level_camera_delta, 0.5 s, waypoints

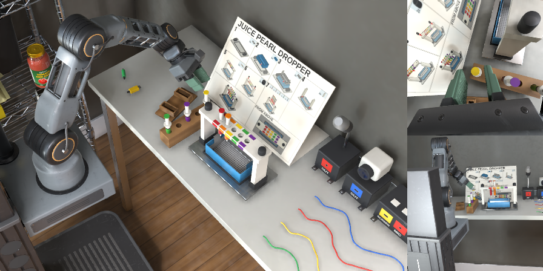R -8 1308 1263, 61 72 -32, -46 -1 -89, 32. Base. Camera 1471, 0 78 62, 100 0 0

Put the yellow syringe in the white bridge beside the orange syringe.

R522528490501499500500 B500500500
